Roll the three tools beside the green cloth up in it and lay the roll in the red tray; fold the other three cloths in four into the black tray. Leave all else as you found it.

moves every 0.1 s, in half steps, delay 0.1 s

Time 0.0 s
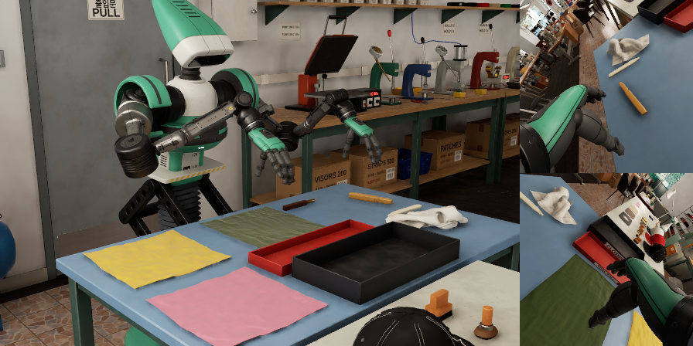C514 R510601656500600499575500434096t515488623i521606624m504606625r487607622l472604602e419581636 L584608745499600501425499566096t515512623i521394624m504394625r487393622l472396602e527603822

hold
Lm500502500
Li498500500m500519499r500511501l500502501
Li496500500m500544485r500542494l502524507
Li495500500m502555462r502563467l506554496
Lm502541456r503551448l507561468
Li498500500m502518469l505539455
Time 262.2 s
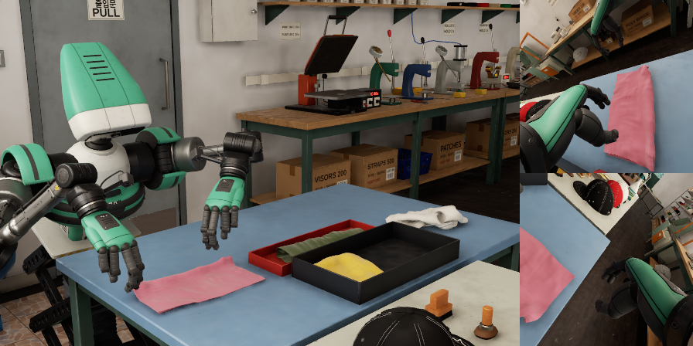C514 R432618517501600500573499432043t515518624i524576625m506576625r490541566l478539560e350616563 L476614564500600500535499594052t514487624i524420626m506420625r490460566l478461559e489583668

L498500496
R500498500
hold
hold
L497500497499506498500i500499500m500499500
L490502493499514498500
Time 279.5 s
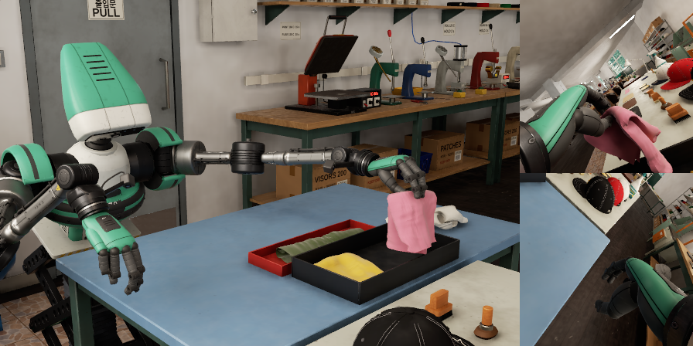C514 R432618517500600500573500431043t515518624i524576625m506576625r490541566l478539560e351616563 L586594574548568445455573552001t514458622i523443624m506442624r490457556l478459551e492591670

hold
L500500500500498500500
L499502498498496501500
L499502498498494501500
L499504498499492498500
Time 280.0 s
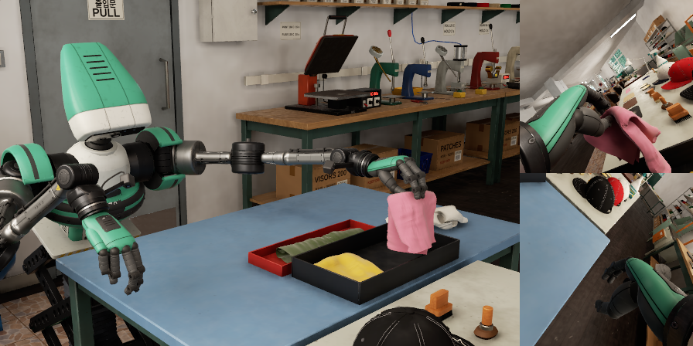C514 R432618517500600500573500431043t515518624i524576625m506576625r490541566l478539560e351616563 L586594574549568446454573550001t514458622i523443624m506443624r490457556l478459551e492591671

L499506498499492498500
L498506496499492498500
L499508498498490501500e503494501
L499510498498488501500e501496502
L501512497500488500500
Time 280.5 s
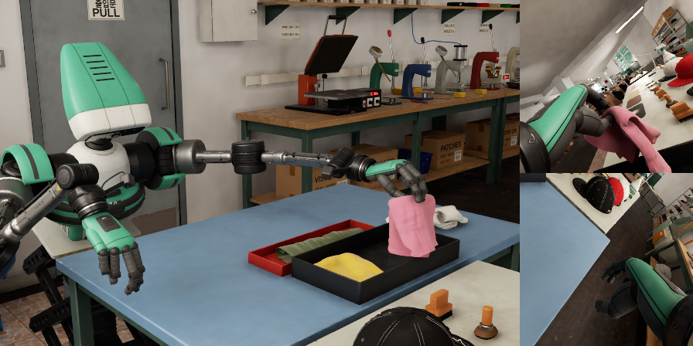C514 R432618517500600500573500431043t515518624i524576625m506576625r490541566l478539560e351616563 L587596574555567450450574545001t514458622i523443624m506443624r490457556l478459551e492590672

L501512497499488498500
L499514498497488499500
L499512498497490499500
L500512500500492500500
L500514500500494500500
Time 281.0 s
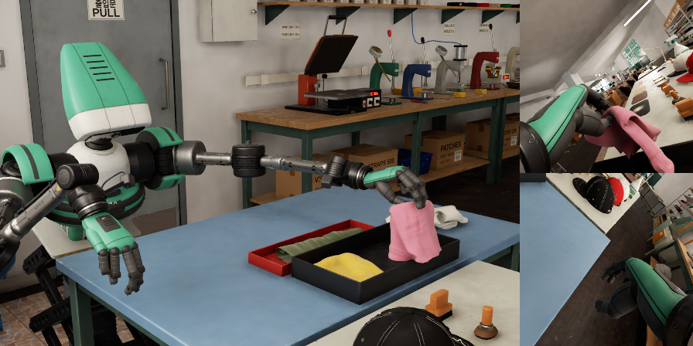C514 R432618517500600500573500431043t515518624i524576625m506576625r490541566l478539560e351616563 L587600573560566455447575540001t514458622i523443624m506443624r490457556l478459551e492593671

L500514500
L498516501500498500500
L498516505
L493516510500502500500
L489516516500504500500
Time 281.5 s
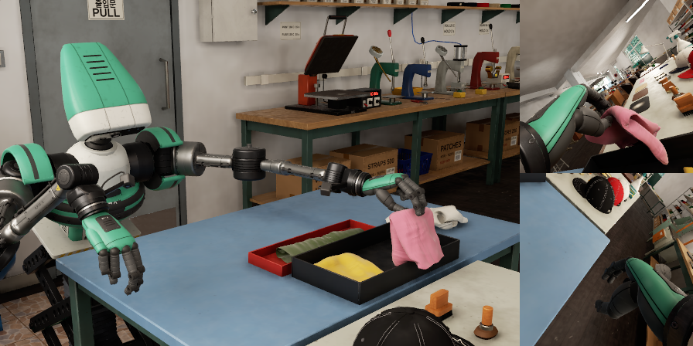C514 R432618517500600500573500431043t515518624i524576625m506576625r490541566l478539560e351616563 L586604574561566456447575539001t514458622i523443624m506443624r490457556l478459551e493595673

L487518521501506502500
L486518524501506502500
L486514522501506502500
L485514520503506503500e512496538
L486516517504508505500
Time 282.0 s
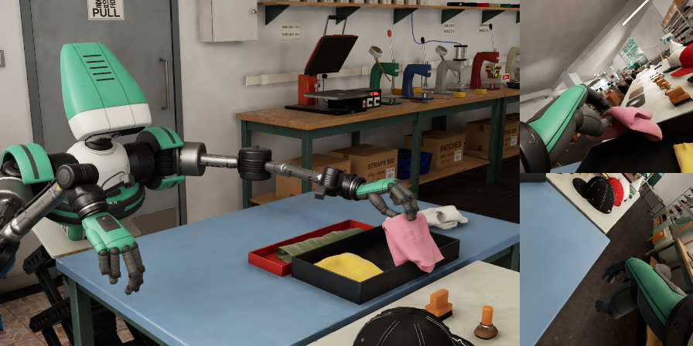C514 R432618517500600500573500431043t515518624i524576625m506576625r490541566l478539560e351616563 L583609579557567454447574542001t514458622i523443624m506443624r490457556l478459551e497597684

L486514517504508505500
L487514519505506507500
L487512519505506507500
L486512517505506507500
L486516517507506506500
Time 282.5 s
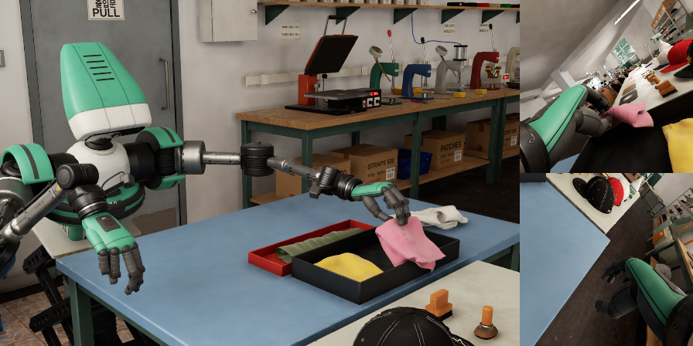C514 R432618517500600500573500431043t515518624i524576625m506576625r490541566l478539560e351616563 L579613583551572453446569548001t514458622i523443624m506443624r490457556l478459551e499596692

L488514516507504506500
L487514515506504508500
L489512514506504508500
L489512514507504506500
L490510511507504506500
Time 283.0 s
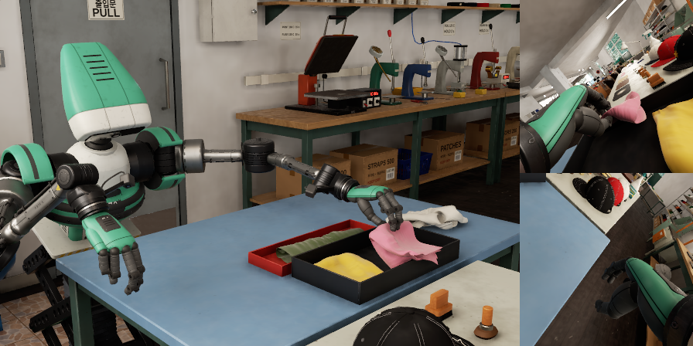C514 R432618517500600500573500431043t515518624i524576625m506576625r490541566l478539560e351616563 L576617587545578456444563554001t514459622i523443624m506443624r490457556l478459551e500594697

L491510510505502507500
L491508509504502505500
L492506508503502503500
L494504507503502503500
L496504506503502503500
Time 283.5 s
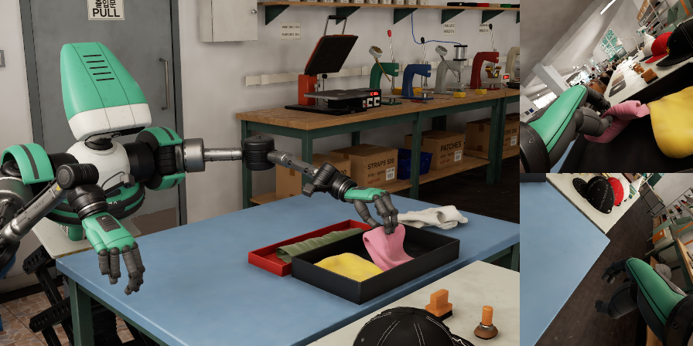C514 R432618517500600500573500431043t515518624i524576625m506576625r490541566l478539560e351616563 L574619589541581458443559558001t514459622i523443624m506443624r490457556l478459551e500593699

L498504505
L499502503501500502500
L498500501
hold
hold
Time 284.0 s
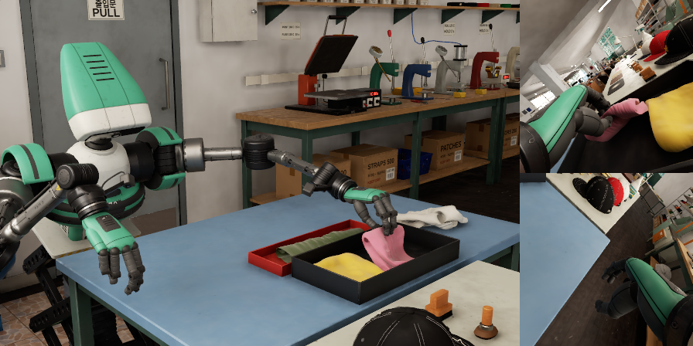C514 R432618517500600500573500431043t515518624i524576625m506576625r490541566l478539560e351616563 L573620590540582459442557558001t514459622i523443624m506443624r490457556l478459551e500592699

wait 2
L497502503503500501500
L496504506503502503500
L494506507504502505500
L494506507504502505500
L494506507506502504500e499486503
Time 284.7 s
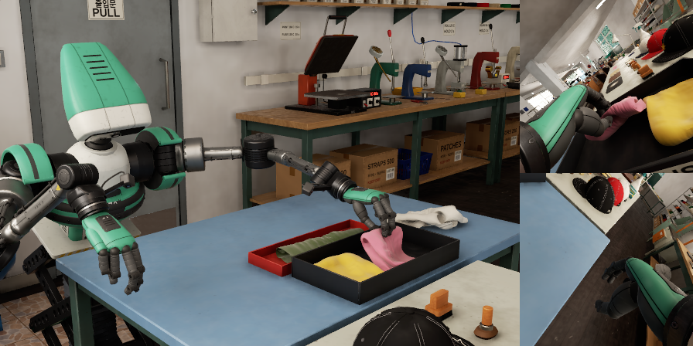C514 R432618517500600500573500431043t515518624i524576625m506576625r490541566l478539560e351616563 L572622591537584461442554561001t514459622i523443624m506443624r490457556l478459551e500592700

L496504506507502506500
L494504507507502506500
L494506507507500506500
L494508507506500504500
L496506506504502505500
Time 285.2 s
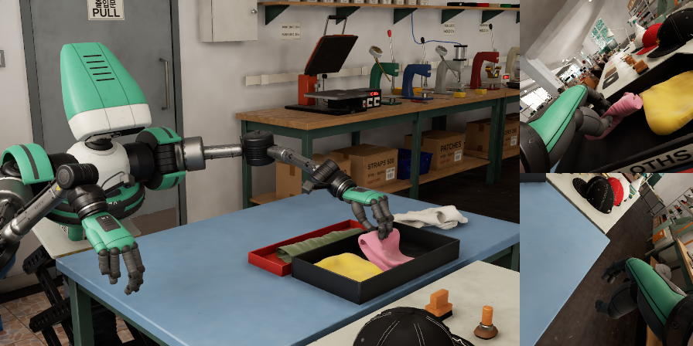C514 R432618517500600500573500431043t515518624i524576625m506576625r490541566l478539560e351616563 L571624593533588465440548564001t514459622i523443624m506443624r490457556l478459551e500589700

L496506506505502507500
L497506508507502506500
L494508507507502506500
L494508507507502506500t502490496
L496506506507500506500
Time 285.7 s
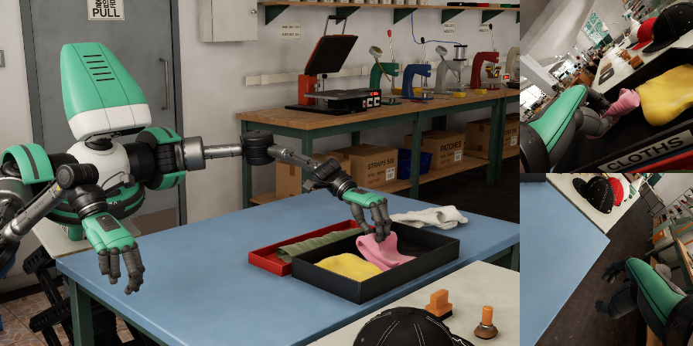C514 R432618517500600500573500431043t515518624i524576625m506576625r490541566l478539560e351616563 L570626595528591470439541568001t514459622i523443624m506443624r490457556l478459551e500589700

L496506506507500506500
L496508506507502506500
L496508506507502506500
L495508504508500508500
L495508504508500508500
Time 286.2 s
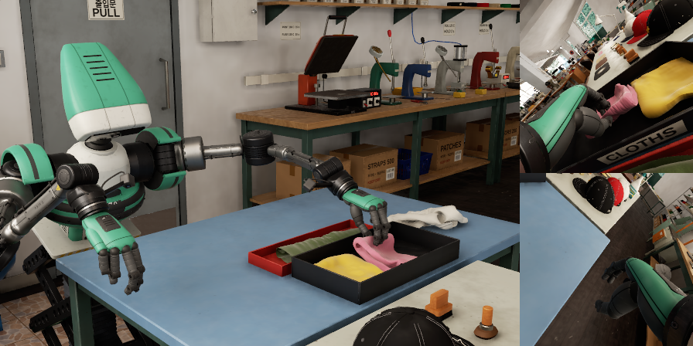C514 R432618517500600500573500431043t515518624i524576625m506576625r490541566l478539560e351616563 L569628596522594475437533570001t514459622i523443624m506443624r490457556l478459551e500589699

L495506504507502506500
L498504505506502504500
L499502503503500503500
hold
L498500501501500502500
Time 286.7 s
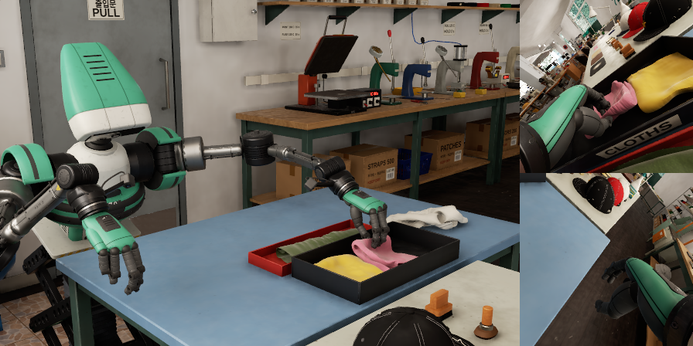C514 R432618517500600500573500431043t515518624i524576625m506576625r490541566l478539560e351616563 L568630597519596479436528572001t514459622i523443624m506443624r490457556l478459551e499589698

hold
L500498500
L500498500
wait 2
Lt502493498i500504499m500503499r500501501l500500501
Lt501500500i500501500m499500500r500500503l501502503
Lt501507502i500497501m500497501r500502508l501503505
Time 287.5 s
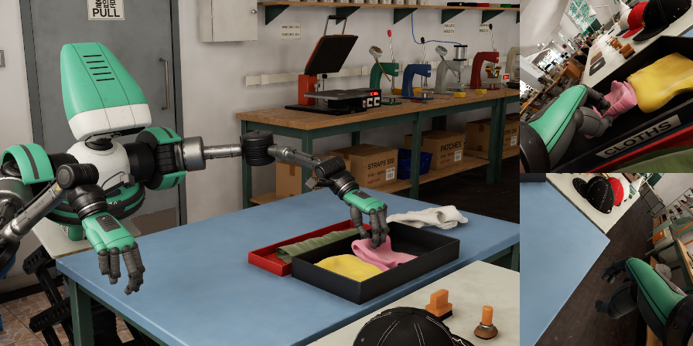C514 R432618517500600500573500431043t515518624i524576625m506576625r490541566l478539560e351616563 L568630597518596480436527572001t514459623i523443625m506443624r490457557l478459551e499589697

Lt500509502i500496501m500496501r500501505l501501504
Lt500509501l500500503
Lt500503500i500499500r500500502l500500502
Lt500503500i500497500m500497500
L500498500t500501500i500499500m500499500r500500502l500500502
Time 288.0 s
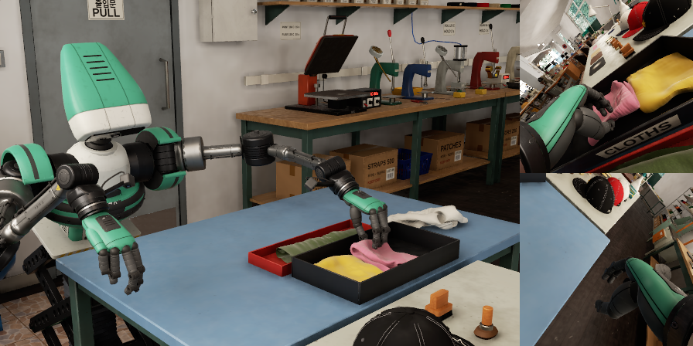C514 R432618517500600500573500431043t515518624i524576625m506576625r490541566l478539560e351616563 L568630597518596480436527572014t515468624i523439625m506439625r490459563l478461557e499589697

L500496500t500504500i500496500m500496500l501500502
L500494500t500501500i500499500m500499500r500501501
L498492501t500504500i500495500m500496500r500501501
L498492501t500501500i500498500m500499500
L497490503t500505500i500495500m500495500
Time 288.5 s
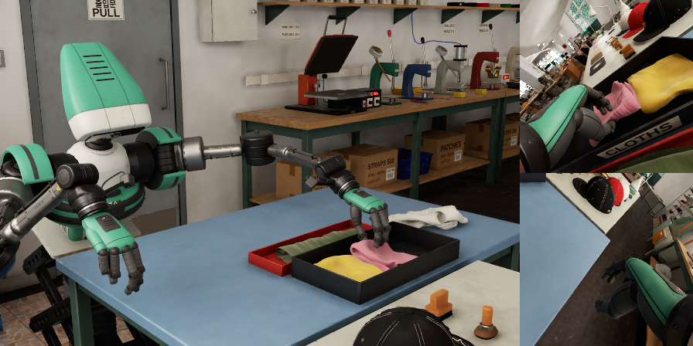C514 R432618517500600500573500431043t515518624i524576625m506576625r490541566l478539560e351616563 L568629597518596480436527572022t515472624i523434625m506434625r490459565l479461559e499589697

L497486503t500501500i500499500m500499500
L499482503t500505500i500495500m500495500
L499478503t500501500i500499500m500499500e498486501
L497470503t500505500i500496500m500495500
L495460504t501502500i500499500m500499500
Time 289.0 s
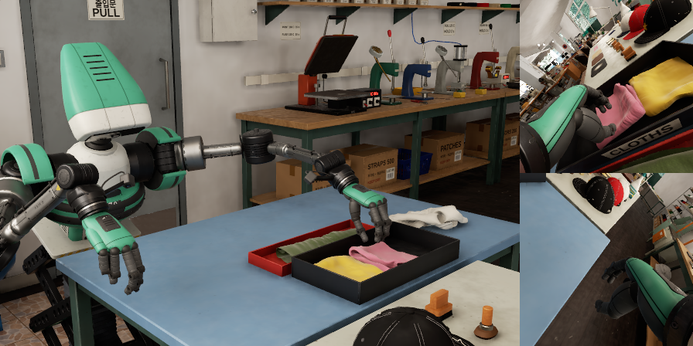C514 R432618517500600500573500431043t515518624i524576625m506576625r490541566l478539560e351616563 L568624598518596479436527572030t514476624i523430625m506430625r490459566l479461559e499586698

L495452504t501505500i500496500m500496500
L495442504
L497454503
Lt500501500
hold
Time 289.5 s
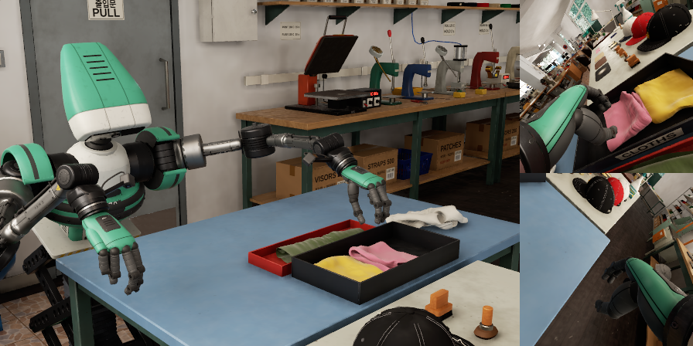C514 R432618517500600500573500431043t515518624i524576625m506576625r490541566l478539560e351616563 L567613599518596479436527572040t515481624i523426626m506426625r490459566l479461559e499583699

hold
hold
L498498501
R501498502t500504500i500496500m500496500 L496496500t500497500i500503500m500503500
R504496505500496500500t500505500i500495500m500495500 L489494496500502500500t500496500m500502500
R510492507500490500500i500495500m500495500 L481490491503506501500t499500500i500501500m500500501
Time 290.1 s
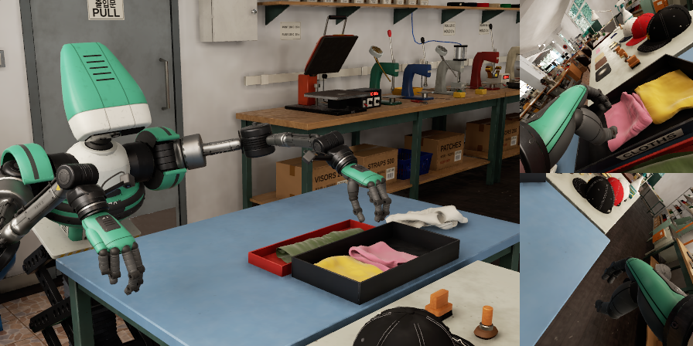C514 R432618517500600500573500432039t515520624i524574625m506574625r490541566l478539560e351616563 L566613599518596480436527572037t515479624i523427626m506427625r490459566l479461559e499583699

R514488511499486498500i500498500m500499500 L470486487503508503500t500498500i500502500m500501500
R518486516499482498500t500499500m500499500 L458480484503510503500t500500501i500501500
R523484518500476500500t500501500i500498500m500499500 L447478480505512502500t500499500e497484497
R527480521500472500500t501507499i499496499m500496499r500500498l501500498e519482498 L441474476506514504500i500499500e495480493
R529480522500468500500t501500500i500499500m500499500r500499500l501500500 L433476473507516506500e494480487
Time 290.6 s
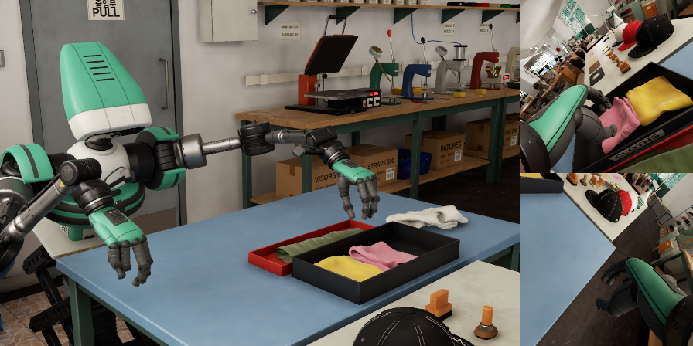C514 R437615520500600500583500444032t515523624i524570625m506571625r490541566l478539560e355614563 L556609595515597482442523578034t515478625i523429625m506429625r490459566l479461559e498580697

R532480523501466497500t500499500i500501500r500500501 L429476472507518506500
R533484525502466499500r500500501l500500501 L424482472509520505500
R533486525500466500500 L427488473509518505500
R532488523500466500500i500501500 L426490471506520504500
R532492523499466498500 L425494474506520504500
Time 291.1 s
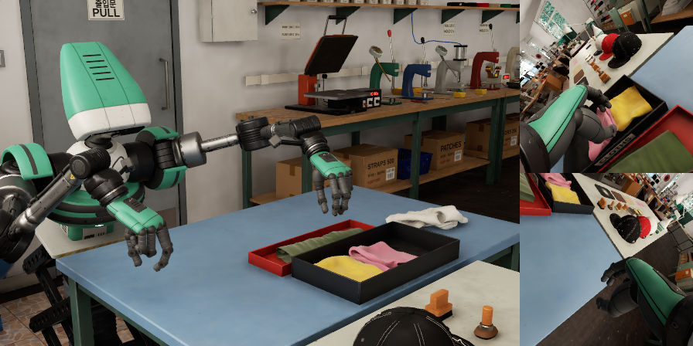C514 R445611526500600500596500472031t515523624i524570625m506570625r490540566l479539560e362609564 L538604587508599487455515588034t515477624i523428626m506429625r490459566l479461559e497577694

R532490523499468498500 L424498472506520504500
R530492524500468500500 L424500472508520503500e493488479
R530492524500466500500 L425502474508520503500
R532494523500466500500 L423500475508522503500
R532494523500466500500 L423504475508522503500
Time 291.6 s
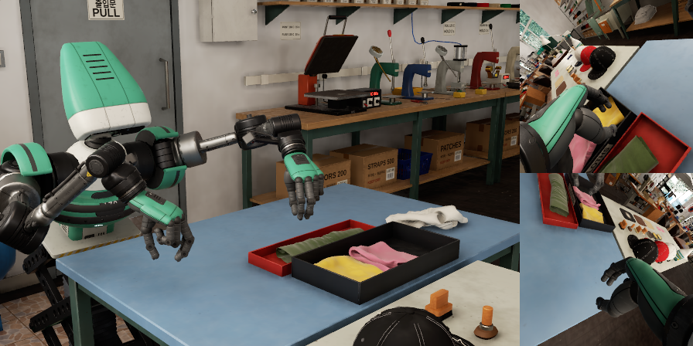C514 R453609532500600500600500501032t515523624i524570625m506570625r490540566l479539560e371604566 L518604580503600492471509595034t515477624i523428626m506429625r490459566l479461559e495575688

R532496523500468500500 L423506475507522501500
R529496520500470500500 L427508478507520501500e492494477
R526496519500472500500 L432508480505520502500e490494478
R522496516500476500500 L444508481504516500500
R519496513499480498500 L454506485503514501500
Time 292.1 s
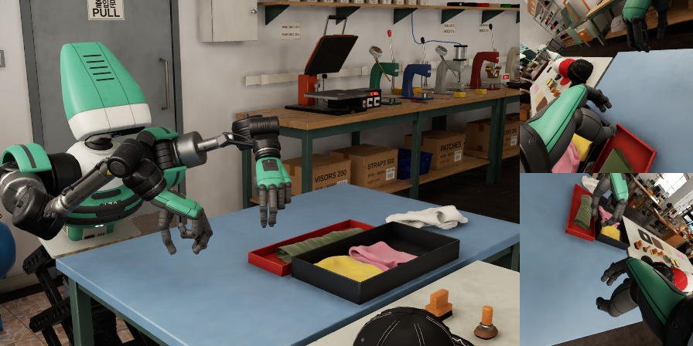C514 R461608538500600501596500529032t515523624i524570625m506570625r490540566l479539560e380597571 L500606574501600498489502599034t515477624i523428626m506429625r490459566l479461559e493574682

R511498510499484498500 L464508492503510501500
R508500508500490500500 L476506495503508501500
L488502497
hold
hold
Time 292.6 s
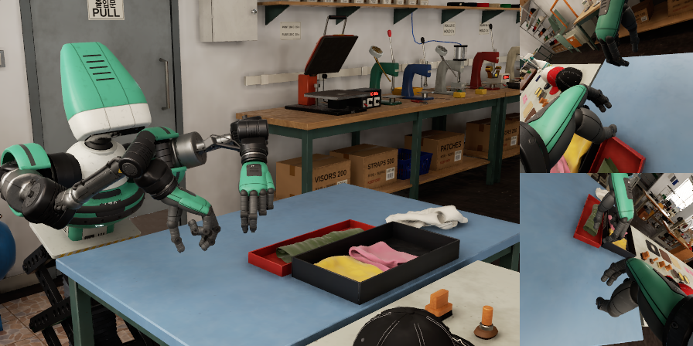C514 R464608539500600500593500538032t515523624i524570625m506570625r490540566l479539560e383594572 L493608572500600500496500600034t515477624i523428626m506429625r490459566l479461559e492575680

hold
R500498500
hold
B500501500
hold
B500502500
B500502500
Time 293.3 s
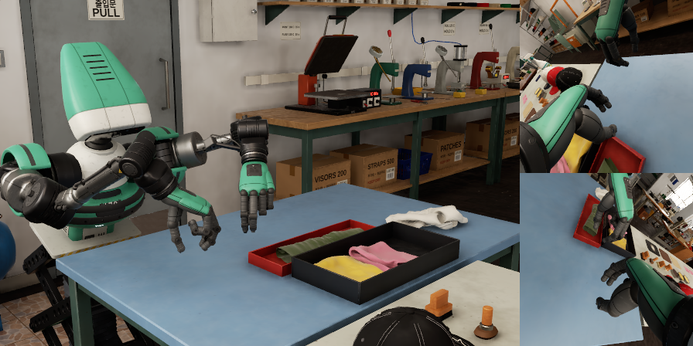C514 R464608540500600500593500538032t515523624i524570625m506570625r490540566l479539560e383594573 L493608572500600500496500600034t515477624i523428626m506429625r490459566l479461559e493575680

B500503500
B500503500
B500504500
B500504500
B500504500
